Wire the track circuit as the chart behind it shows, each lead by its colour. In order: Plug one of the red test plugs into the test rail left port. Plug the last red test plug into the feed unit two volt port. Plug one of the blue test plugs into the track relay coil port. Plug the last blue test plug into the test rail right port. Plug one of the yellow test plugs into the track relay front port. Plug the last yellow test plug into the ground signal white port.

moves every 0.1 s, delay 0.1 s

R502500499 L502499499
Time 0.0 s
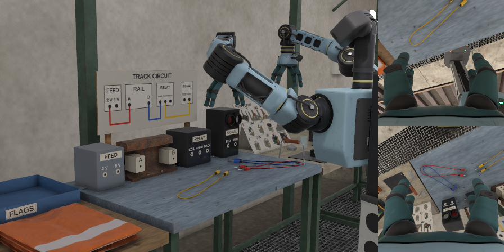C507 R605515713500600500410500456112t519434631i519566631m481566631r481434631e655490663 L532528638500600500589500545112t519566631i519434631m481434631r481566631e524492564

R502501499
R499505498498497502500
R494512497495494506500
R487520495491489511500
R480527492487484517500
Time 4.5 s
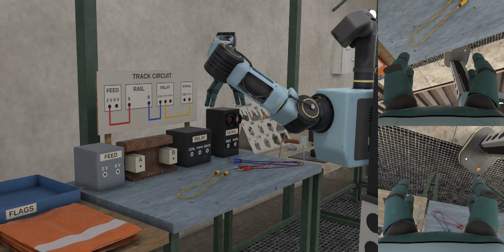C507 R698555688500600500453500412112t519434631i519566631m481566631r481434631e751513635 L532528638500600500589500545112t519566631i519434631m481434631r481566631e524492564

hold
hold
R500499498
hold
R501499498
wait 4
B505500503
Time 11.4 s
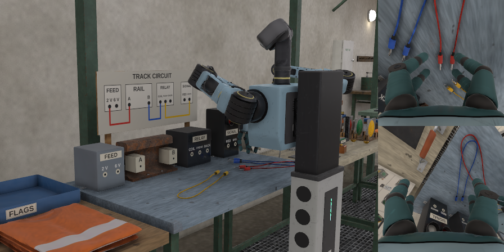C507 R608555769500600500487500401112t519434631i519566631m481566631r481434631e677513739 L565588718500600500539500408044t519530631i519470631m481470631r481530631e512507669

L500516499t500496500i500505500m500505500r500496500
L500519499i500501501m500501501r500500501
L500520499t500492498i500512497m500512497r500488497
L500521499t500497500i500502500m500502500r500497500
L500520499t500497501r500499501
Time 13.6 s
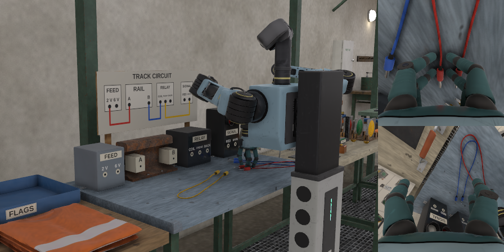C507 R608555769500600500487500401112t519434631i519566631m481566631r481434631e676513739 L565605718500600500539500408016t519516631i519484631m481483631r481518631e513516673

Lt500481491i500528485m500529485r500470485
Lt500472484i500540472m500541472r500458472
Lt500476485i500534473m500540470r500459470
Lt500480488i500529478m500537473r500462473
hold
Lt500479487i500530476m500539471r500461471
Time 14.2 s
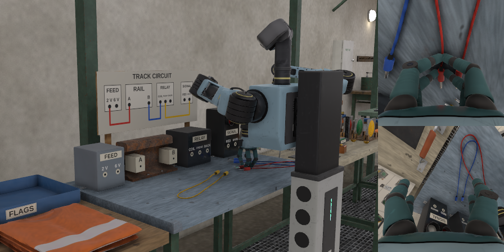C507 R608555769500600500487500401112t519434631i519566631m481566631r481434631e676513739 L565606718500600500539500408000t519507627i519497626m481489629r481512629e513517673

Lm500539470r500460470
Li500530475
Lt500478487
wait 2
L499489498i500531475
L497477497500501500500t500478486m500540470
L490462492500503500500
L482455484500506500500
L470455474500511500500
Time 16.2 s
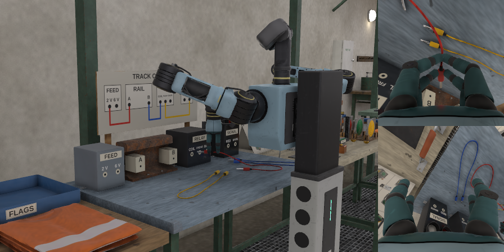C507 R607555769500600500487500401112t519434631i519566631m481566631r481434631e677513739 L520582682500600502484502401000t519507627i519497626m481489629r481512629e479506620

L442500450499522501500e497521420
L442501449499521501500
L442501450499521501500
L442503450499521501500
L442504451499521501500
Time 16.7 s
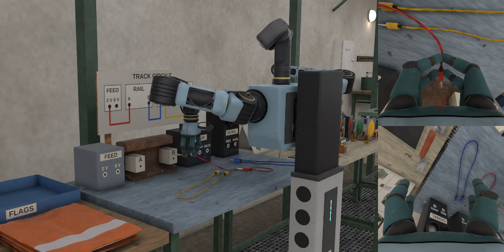C507 R607555769500600500487500401112t519434631i519566631m481566631r481434631e677513739 L496582663500600502456502410000t519507627i519497626m481489629r481512629e481517587

L442508452499521501500
L444512455499520502500
L448518467499516502500
L454523482498512502500
L464523496498507501500
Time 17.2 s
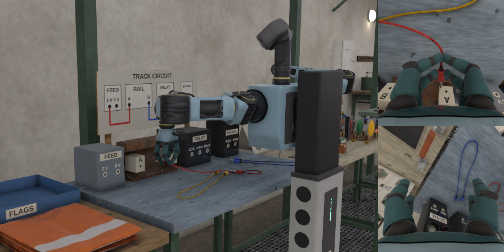C507 R607554769500600500487500401112t519434631i519566631m481566631r481434631e677513739 L474588648500600502435502424000t519507627i519497626m481489629r481512629e488527572

L474520504499504501500
L485513505
hold
hold
hold
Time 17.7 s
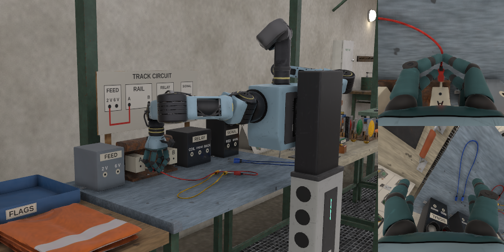C507 R607555769500600500487500401112t519434631i519566631m481566631r481434631e677513739 L468593649500600501432500426000t519507627i519497626m481489629r481512629e486527575

hold
hold
hold
hold
L501499500
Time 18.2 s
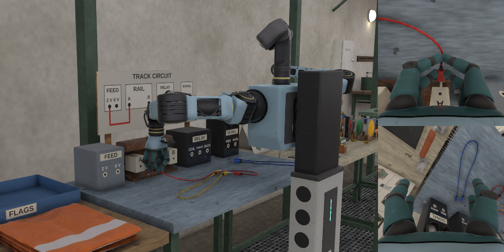C507 R607555769500600500487500401112t519434631i519566631m481566631r481434631e677513739 L468593649499600501432500426000t519507627i519497626m481489629r481512629e486527575

hold
hold
hold
hold
hold
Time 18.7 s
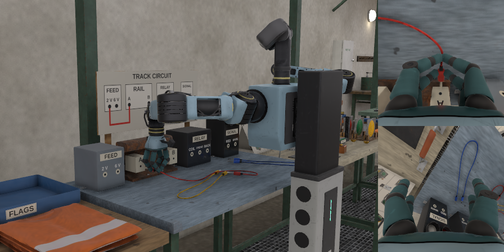C507 R607555769500600500487500401112t519434631i519566631m481566631r481434631e677513739 L468593649499600501432500426000t519507627i519497626m481489629r481512629e486526575

L499500502
L496500505501500501500
L493499508
L492499509501500502500
L491499509
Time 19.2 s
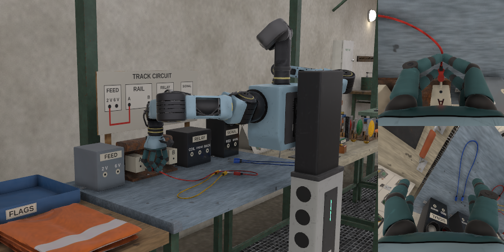C507 R607555769500600500487500401112t519434631i519566631m481566631r481434631e677513739 L466593651498600502432500426000t519507627i519497626m481489629r481512629e485526577

L491500509
L491500508
L491499508
L490499508
L490499509
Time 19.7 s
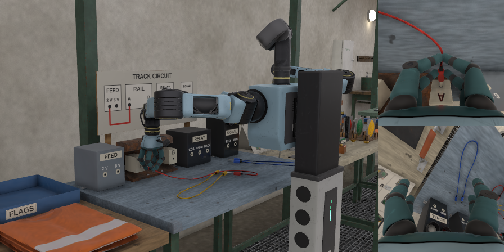C507 R607554769500600500487500401112t519434631i519566631m481566631r481434631e677513739 L462593655498600502432500426000t519507627i519497626m481489629r481512629e482524581

L490500509
L490500509
L491500509
L490500509
L490500509
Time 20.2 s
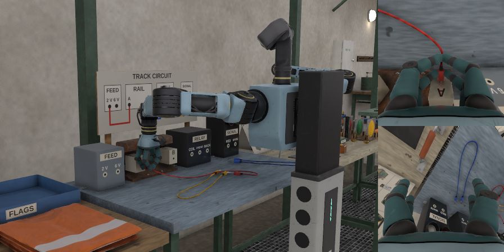C507 R608554769500600500487500401112t519434631i519566631m481566631r481434631e676513739 L459593658498600502433500426000t519507627i519497626m481489629r481512629e481523585

L492500507
L494500506
L495500504
L498500502
L501500499
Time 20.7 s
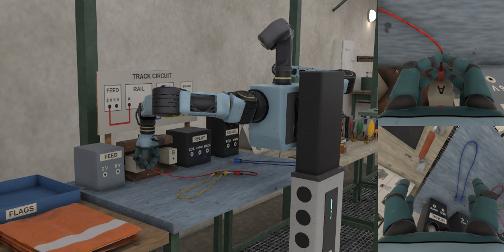C507 R608554769500600500487500401112t519434631i519566631m481566631r481434631e676513739 L458593659498600502433500426000t519507627i519497626m481489629r481512629e480523586

L503500498
L504500497
hold
hold
hold
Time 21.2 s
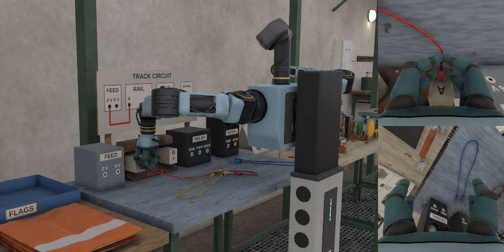C507 R607555769500600500487500401112t519434631i519566631m481566631r481434631e677513739 L458593658497600502433500426000t519507627i519497626m481489629r481512629e481523585

L501500500m500539470r500460470
L499500501t500486492i500522485m500531480r500468480
Lt500501500i500501499m500510495r500489495
L500500500t500512503i500485504m500493501r500506501
Lt500514504i500482505m500490502r500509502
L502499498t500513504i500482505m500490502r500509502
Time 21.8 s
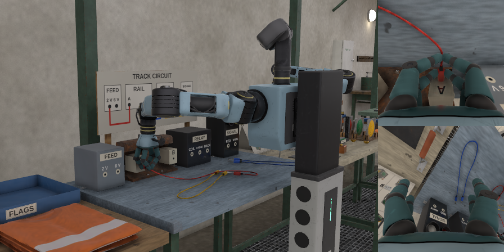C507 R607554769500600500487500401112t519434631i519566631m481566631r481434631e677513739 L458593659497600502433500426005t519512629i519492628m481486630r481515630e481523585

L508490496t500506501i500491502
L516480494500499500500t500501500m500498500r500502500
L529474498500498500500e505493491
L541473505500496500500
L553479514499494499500
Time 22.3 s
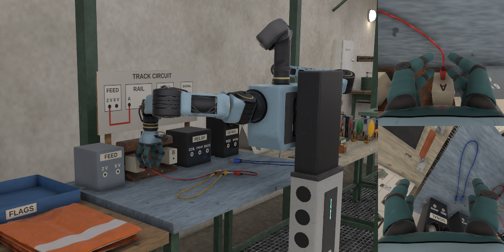C507 R607554769500600500487500401112t519434631i519566631m481566631r481434631e677513739 L464587658497600502433500425026t519521631i519479631m481479631r481521631e482522582

L561486521499492499500
L566492525499492499500
L569495527500491499500e490482535
L570496527500491499500e490481542
L570496528500491498500e492478549
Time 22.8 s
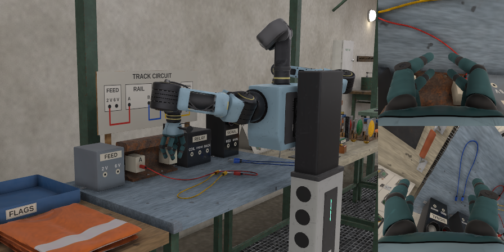C507 R607555769500600500487500401112t519434631i519566631m481566631r481434631e677513739 L488582667497600501442499419025t519521631i519479631m481479631r481521631e479516593

L570496528500491498500
L570497528500491498500
L570497528500491498500
L570497527500491498500e509482569
L570497528501491498500e515482570
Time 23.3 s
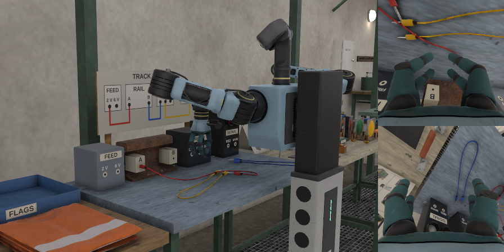C507 R607555769500600500487500401112t519434631i519566631m481566631r481434631e676513739 L516581678498600500453499412025t519521631i519479631m481479631r481521631e478508618

L570497528501491498500e522484570
L570497528501491498500
L568497526500492498500
L562497523500492498500
L554497520501493498500
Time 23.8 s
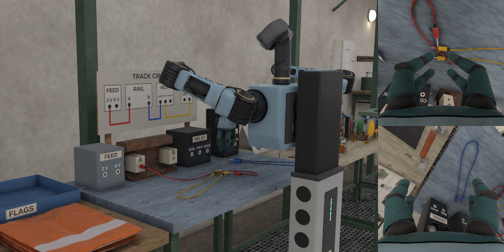C507 R608555769500600500487500401112t519434631i519566631m481566631r481434631e677513739 L543579690498600499464499407025t519521631i519479631m481479631r481521631e489503645

L543498516501495498500
L533498512501496499500
L520499507
hold
hold
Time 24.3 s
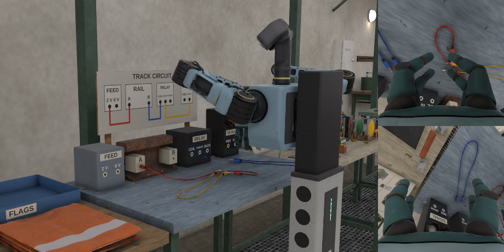C507 R608555769500600500487500401112t519434631i519566631m481566631r481434631e677513739 L557579696499600499470499405025t519521631i519479631m481479631r481521631e497502655

hold
L501500499
hold
B498504500
B491513501
B484523501
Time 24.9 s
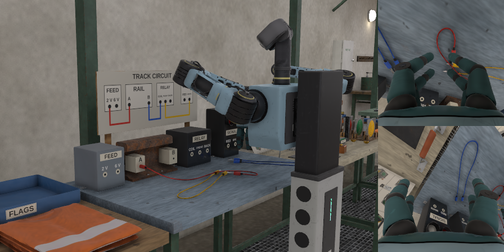C507 R607555769500600500487500401112t519434631i519566631m481566631r481434631e676513737 L558579696500600499470499405025t519521631i519479631m481479631r481521631e497502653

B483525502
B488518501
hold
hold
hold
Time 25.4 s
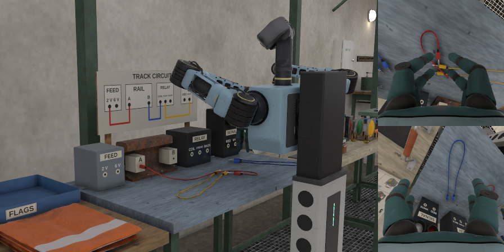C507 R605554756500600501488501401112t519434631i519566631m481566631r481434631e674513728 L556579683500600501471500404025t519521631i519479631m481479631r481521631e496503644

hold
hold
hold
hold
hold
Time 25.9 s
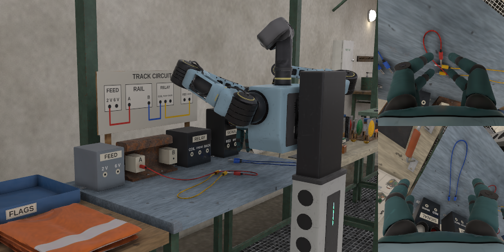C507 R605554758500600500488500401112t519434631i519566631m481566631r481434631e675513728 L557579684500600500471500404025t519521631i519479631m481479631r481521631e496502644

hold
hold
hold
L500506498
L500513499
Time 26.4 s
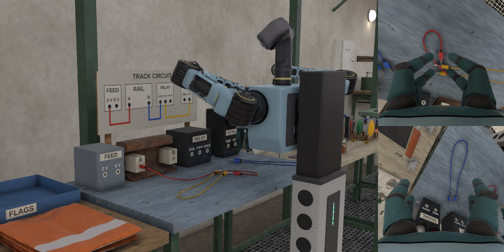C507 R605555758500600500488500401112t519434631i519566631m481566631r481434631e675513728 L557579685500600500471500404025t519521631i519479631m481479631r481521631e496503644

L500522499500499500500
L499528499
L498534498500498500500
L498538498
L499539498
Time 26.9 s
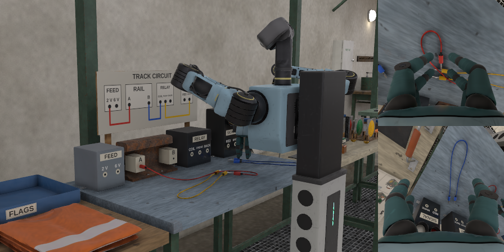C507 R605555758500600500488500401112t519434631i519566631m481566631r481434631e675513728 L556589685500600499472499404025t519521631i519479631m481479631r481521631e496508647

L499537499501499500500e504514510
L500533499
L500527499t500496500i500505500m500504500r500495500
L500520498
L500514498t500496500i500505500m500504500
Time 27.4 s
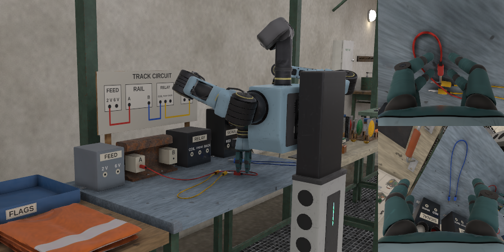C507 R605555758500600500488500401112t519434631i519566631m481566631r481434631e675513728 L556603685500600500473500404022t519519631i519481631m481480631r481519631e498513651

L500509498i500501500m500502500r500499500
L500504499t500494498i500510497m500510497r500490497
Lt500486495i500521491m500521491r500479491
Lt500478489i500533481m500533481r500467481
Lt500475485i500536472m500539471r500461471
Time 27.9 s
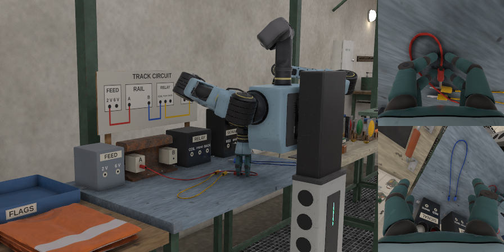C507 R605555758500600500488500401112t519434631i519566631m481566631r481434631e675513728 L556606685500600500473500404000t519509628i519493628m481487630r481512630e498514652

Lt500479488i500531478m500537475r500463475
Li500530478r500464475
Lt500478487i500533474m500539471r500461471
Lt500477486i500534473m500540470r500460470
hold
Lr500460469
Lm500540469
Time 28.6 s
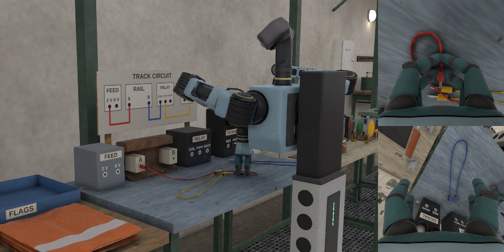C507 R605555758500600500488500401112t519434631i519566631m481566631r481434631e675513728 L556606685499600500473500404000t518506627i519495627m481488629r481511629e498514652

hold
hold
L499490498
L497478497
L491464493500501499500
L483457487500502500500
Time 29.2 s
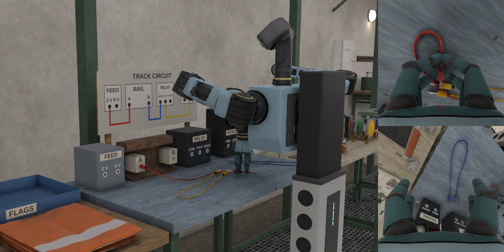C507 R605555758500600500488500401112t519434631i519566631m481566631r481434631e675513728 L555601684500600500473500404000t518506627i519496627m481488629r481511629e496512649

L471456479500503500500e476475460
L459459472500505500500
L449466469500506500500
L443474467499507501500
L438483468499507501500
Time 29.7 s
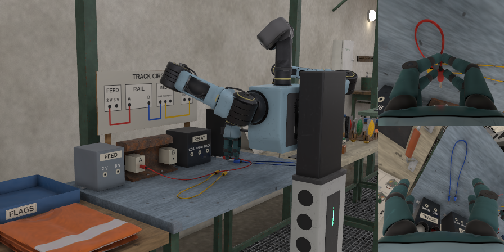C507 R605555758500600500488500401112t519434631i519566631m481566631r481434631e675513728 L539585675500600501467501406000t518506627i519496627m481488629r481511629e484504627

L435489470499507501500e478505428
L434494470499507501500e483510427
L434497470499507501500e489513429
L435499467500507501500e495518428
L436500464500507501500e501521430
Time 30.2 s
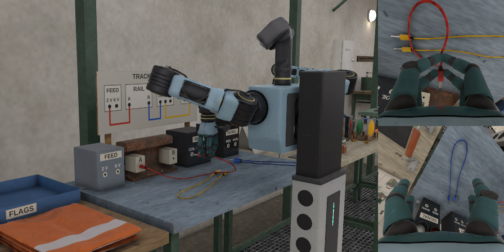C507 R605555758500600500488500401112t519434631i519566631m481566631r481434631e675513728 L512582663500600501458501409000t518506627i519496627m481488629r481511629e476509597

L438500460500507501500e507525430
L440501457499507502500e512526434
L443501454499507502500e517530437
L444501452499507502500e522529442
L446500451499507501500
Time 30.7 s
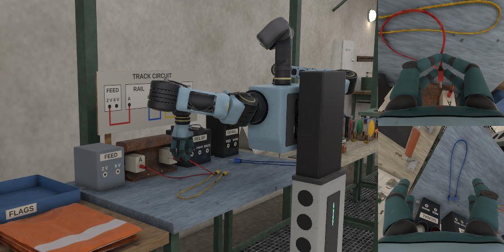C507 R605554758500600500488500401112t519434631i519566631m481566631r481434631e675513728 L488582647499600502449501414000t518506627i519496627m481488629r481511629e481520570

L446500450499507501500
L446501450499507501500
L445501450499507501500
L445503451499507501500
L444504453499507501500
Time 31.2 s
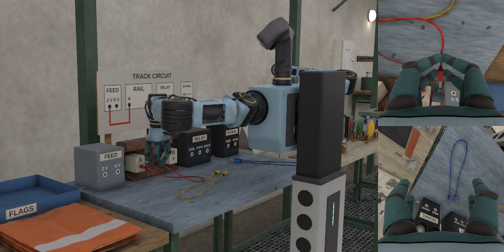C507 R605554758500600500488500401112t519434631i519566631m481566631r481434631e675513728 L466582627500600502441501420000t518506627i519496627m481488629r481511629e492531554

L444508456499507501500
L444512462499506501500
L449518475499505502500
L456522488
L466521500499502502500
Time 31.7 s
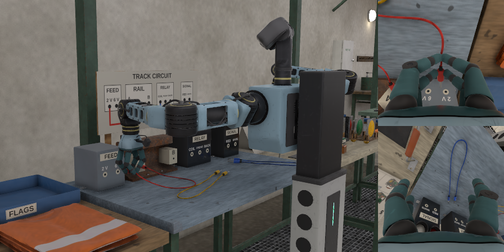C507 R605554758500600500488500401112t519434631i519566631m481566631r481434631e675513728 L445588615500600502434501425000t518506627i519496627m481488629r481511629e492532554

L476517506
L486511506500501501500
hold
hold
hold
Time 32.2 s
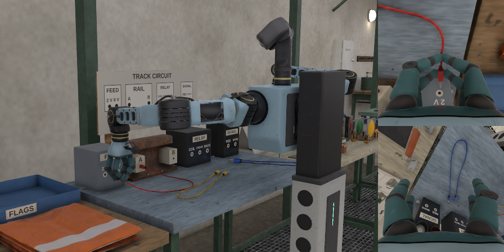C507 R605554758500600500488500401112t519434631i519566631m481566631r481434631e675513728 L438593616499600501433500425000t518506627i519496627m481488629r481511629e488529558

hold
hold
L499500503500500501500
L496500505501500501500
L494500508
L492500509501500501500
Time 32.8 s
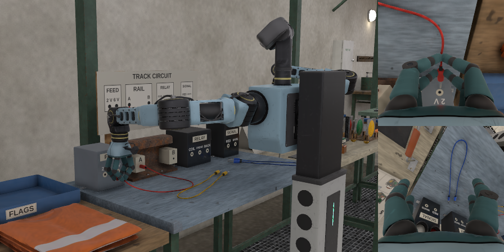C507 R605554758500600500488500401112t519434631i519566631m481566631r481434631e675513728 L437593618498600502433500425000t518506627i519496627m481488629r481511629e487529559

L492500510
L491500510
L491499509
L491499509
L490499509
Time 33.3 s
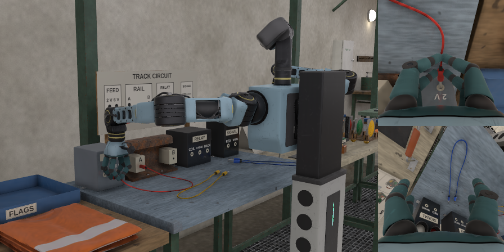C507 R605554758500600500488500401112t519434631i519566631m481566631r481434631e675513728 L433593622498600502433500425000t518506627i519496627m481488629r481511629e484527564

L490499509
L490499509
L490499509
L491500509500500501500
L490500509
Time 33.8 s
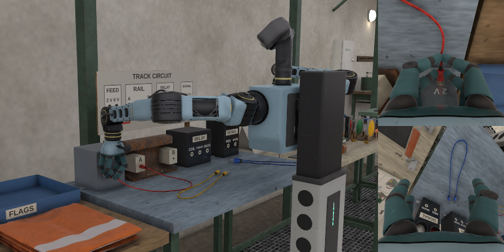C507 R605554758500600500488500401112t519434631i519566631m481566631r481434631e674513728 L429593625498600502434500425000t519506627i519496627m481488629r481511629e482525568

L491500508
L492500507
hold
hold
L498500502
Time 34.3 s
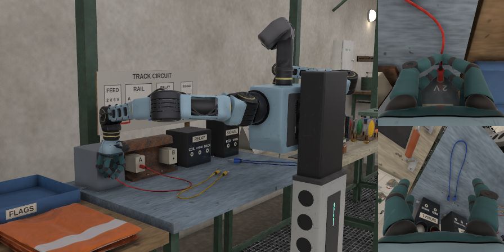C507 R606554757500600500488500401112t519434631i519566631m481566631r481434631e674513728 L428593626497600502434500425000t519506627i519496627m481488629r481511629e480525571

L501500500
L502500498
L503500497
hold
L503500498
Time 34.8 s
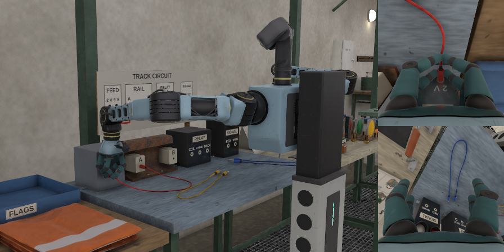C507 R605555758500600500488500401112t519434631i519566631m481566631r481434631e675513728 L428593626497600502433500425000t518506627i519496627m481488629r481511629e481525569

hold
hold
hold
R492507497t500503501i500496502m500496502r500504502 L500500500t500481488i500529477m500537473r500463473
R482515496t500510503i500484504m500484504r500516504 L499500501t500493497i500514492m500522489r500478489e498495505
R469525494t500505500i500496500m500496500r500504500 Lt500508503i500492502m500500499r500500499
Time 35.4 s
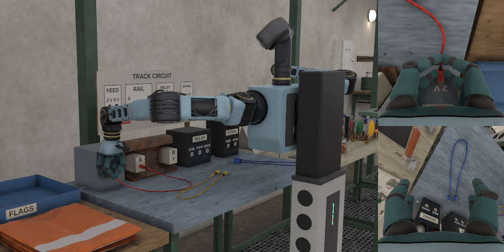C507 R604556758500600500488500401112t519435632i519564632m481564632r481435632e673514730 L428593626497600502434500425000t519506627i519496627m481488629r481511629e481525569

R458533492 Lt500514504i500484504m500492502r500509502
R450540491t500500498i500503497m500503497r500497497 L500500500t500515504i500482504m500491502r500510502
R444543490500499501500t500502499i500500498m500499498r500501498 L502498499t500510502i500481504m500491502r500510502
R443545489t500504499i500497499m500497499r500503499 L508490495t500503500i500484503m500496501r500505501
R443544488t500505500i500496500m500496500r500504500 L514479490i500496501m500499500r500501500
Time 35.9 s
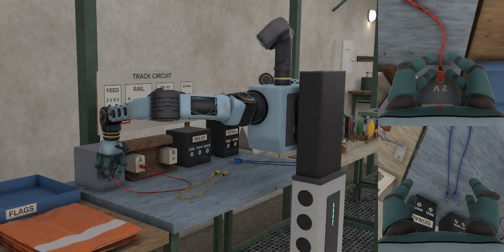C507 R586570755501600500488500401102t519441631i519559631m481559631r481441631e657534747 L428593626497600502433500425027t519522631i519478631m481479631r481521631e481524568

R448541488t500505500i500495500m500495500r500505500 L525469486i500502500m500501500
R454535490t500506500i500495500m500495500r500505500 L535464484500500499500i500505499
R464528492t500505500i500495500m500495500r500505500 L546463483
R473521494t500505500i500495500m500495500r500505500 L555464481499500498500r500499500
R484513497t500505500i500495500m500495500r500505500 L561466481498500498500i500501500
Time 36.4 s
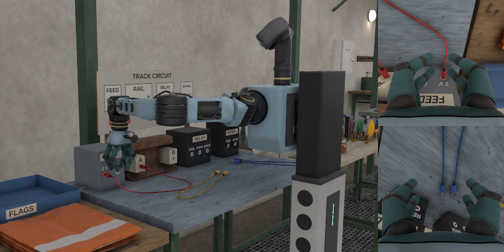C507 R566585751500600499489500401087t519449631i519553631m481553631r481447631e639551752 L440581621497600503433500425026t519521631i519479631m481479631r481521631e490529556

Rt500505500i500495500m500495500r500505500 L562469481
Rt500505500i500495500m500495500r500505500 L558473482498500498500
Rt500505500i500495500m500495500r500505500 L551477484e519518485
Rt500505500i500495500m500495500r500505500 L541482488498500497500e513515490
R501500500500499500500t500504500i500495500m500495500r500505500 L531487491
